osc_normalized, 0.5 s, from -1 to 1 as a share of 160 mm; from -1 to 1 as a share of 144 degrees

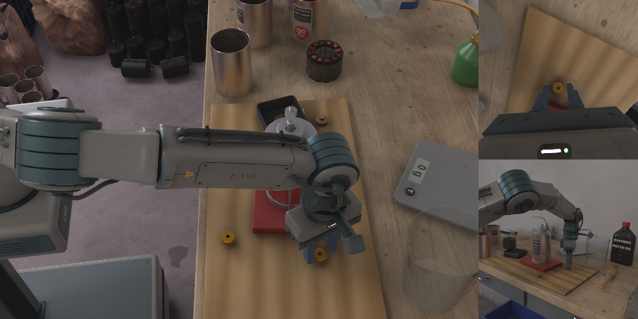R 634 -251 40, 0 0 -100, -93 -36 0, 34. Camera 502 -737 868, 2 65 -76, 99 -10 -6

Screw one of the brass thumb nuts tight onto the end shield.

[0.000, 0.000, -0.060, 0.000, 0.000, 0.000, 0.38]
